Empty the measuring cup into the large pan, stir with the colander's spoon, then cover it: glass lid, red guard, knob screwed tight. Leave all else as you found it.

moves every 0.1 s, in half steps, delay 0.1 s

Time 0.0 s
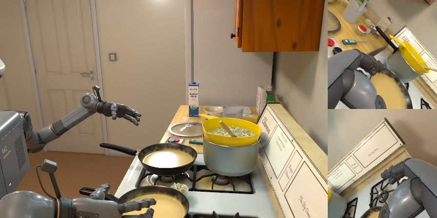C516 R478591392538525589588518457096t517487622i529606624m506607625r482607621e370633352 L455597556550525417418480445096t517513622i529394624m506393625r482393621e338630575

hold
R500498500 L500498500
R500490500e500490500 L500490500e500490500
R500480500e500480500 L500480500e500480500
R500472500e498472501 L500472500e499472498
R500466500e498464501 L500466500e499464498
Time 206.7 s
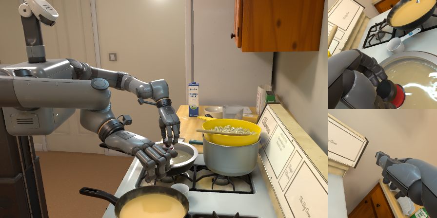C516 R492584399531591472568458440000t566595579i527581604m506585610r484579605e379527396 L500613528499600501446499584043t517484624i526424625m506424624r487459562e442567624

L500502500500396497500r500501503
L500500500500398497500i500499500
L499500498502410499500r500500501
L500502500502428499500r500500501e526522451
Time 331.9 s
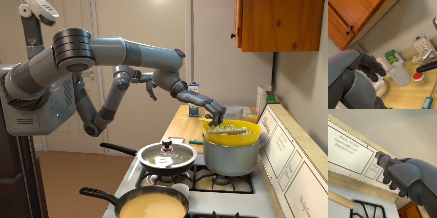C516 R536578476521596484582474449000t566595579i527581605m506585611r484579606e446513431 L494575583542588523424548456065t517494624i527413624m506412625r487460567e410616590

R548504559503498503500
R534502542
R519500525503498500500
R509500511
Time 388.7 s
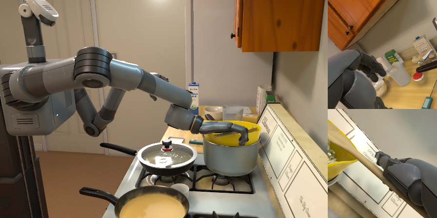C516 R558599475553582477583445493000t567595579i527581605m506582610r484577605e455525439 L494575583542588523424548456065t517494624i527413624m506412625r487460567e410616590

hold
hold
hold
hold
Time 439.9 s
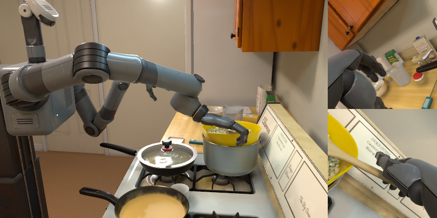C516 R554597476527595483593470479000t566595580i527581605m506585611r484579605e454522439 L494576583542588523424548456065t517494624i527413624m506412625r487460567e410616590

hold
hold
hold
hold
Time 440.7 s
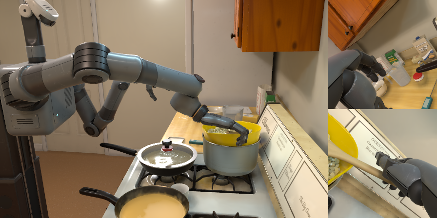C516 R554597476527595483593470479000t566595580i527581605m506585611r484579605e454522439 L494575583542588523424548456065t517494624i527413624m506412625r487460567e410616590

hold
hold
hold
hold
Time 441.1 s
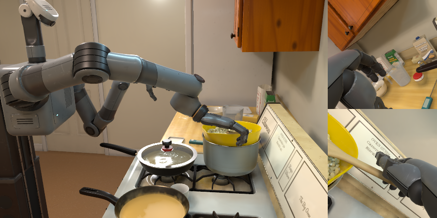C516 R554597476527595483593470479000t566595580i527581605m506585611r484579605e454522439 L494575583542588523424548456065t517494624i527413624m506412625r487460567e410616590

R502494499
R504486499
R510476499
R513466499
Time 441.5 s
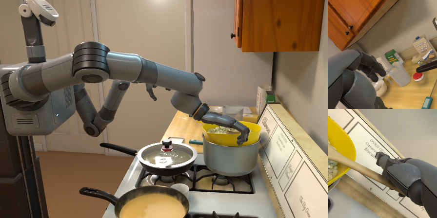C516 R555595476527595483593470479000t566595580i527581605m506585611r484579605e454521439 L494575583542588523424548456065t517494624i527413624m506412625r487460567e410616590

R514456498
R515448493
R504444483
R492442472499500498500
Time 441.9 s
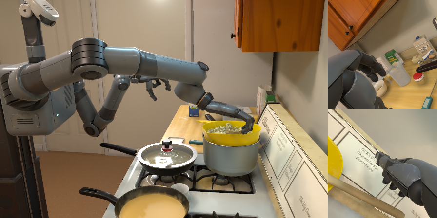C516 R558585474527595483593470479000t566595580i527581605m506585611r484579605e453519439 L494576583542588523424548456065t517494624i527413624m506412625r487460567e410616590

R473442454498500494500
R451448437498500491500e445456442
R430458423495502488500e427460428
R415466417495502485500
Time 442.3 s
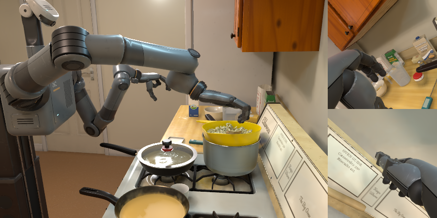C516 R550573463532593481591464480000t566595580i527581605m506585611r484579605e445511430 L494576583542588523424548456065t517494624i527413624m506412625r487460567e410616590

R405476415497506487500
R400486418499510490500
R395496422503516495500
R392502427506522498500
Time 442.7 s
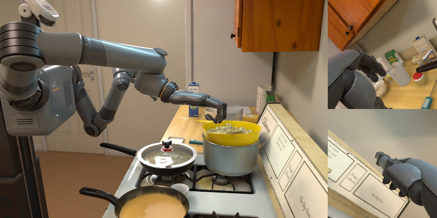C516 R529568445540589478586455475000t566595580i527581605m506585611r484579605e424509411 L494575582542588523424548456065t517494624i527413624m506412625r487460567e411617590

R390506428507526499500
R390510431508528501500
R401510440507526502500
R417508450507524502500
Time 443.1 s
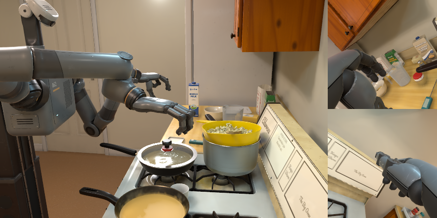C516 R505570429538589476579455457000t566595580i527581605m506585611r484579605e401516399 L494575583542588523424548456065t517494624i527413624m506412625r487460567e411617590

R442506463504518502500
R463504476503510503500
R482502489
hold
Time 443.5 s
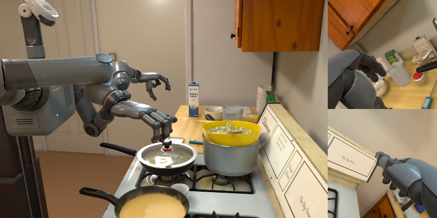C516 R493571422534591475574458447000t566595580i527581605m506585611r484579605e386524396 L494575583542588523424548456065t517494624i527413624m506412625r487460567e411617590

R500500500500502500500
R500500500
hold
hold
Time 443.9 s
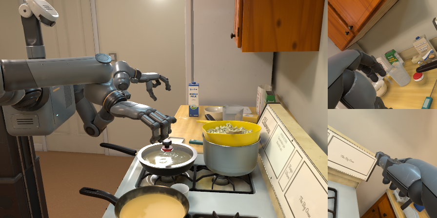C516 R493571422534591475573458447000t566595580i527581605m506585611r484579605e386524396 L494575583542588523424548456065t517494624i527413624m506412625r487460567e411617590

hold
hold
hold
hold
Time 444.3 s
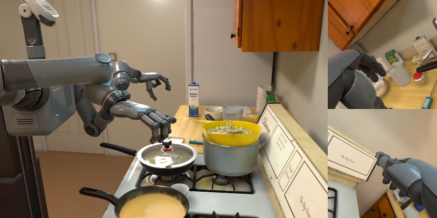C516 R493571422534591475573458447000t566595580i527581605m506585611r484579605e386524396 L494575583542588523424548456065t517494624i527413624m506412625r487460567e411617590

hold
hold
hold
hold
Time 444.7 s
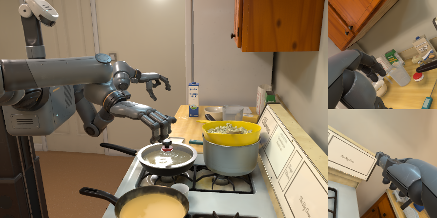C516 R493571422534591475573458447000t566595580i527581605m506585611r484579605e386524396 L494575583542588523424548456065t517494624i527413624m506412625r487460567e411617590

hold
hold
hold
hold
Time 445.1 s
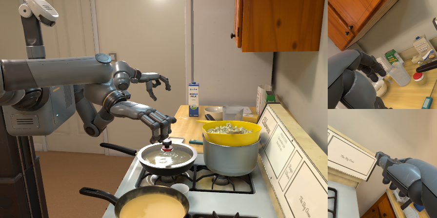C516 R493571422534591475573458447000t566595580i527581605m506585611r484579605e386524396 L494575583542588523424548456065t517494624i527413624m506412625r487460567e411617590

hold
hold
hold
hold
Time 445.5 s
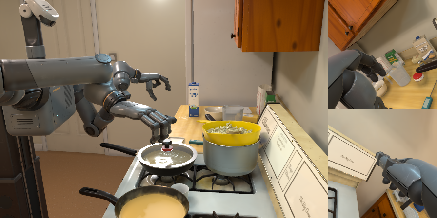C516 R493571422534591475573458447000t566595580i527581605m506585611r484579605e386524396 L494575583542588523424548456065t517494624i527413624m506412625r487460567e411617590

hold
hold
hold
hold
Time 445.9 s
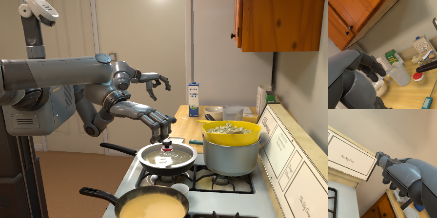C516 R493571422534591475573458447000t566595580i527581605m506585611r484579605e386524396 L494575583542588523424548456065t517494624i527413624m506412625r487460567e411617590

hold
hold
hold
hold
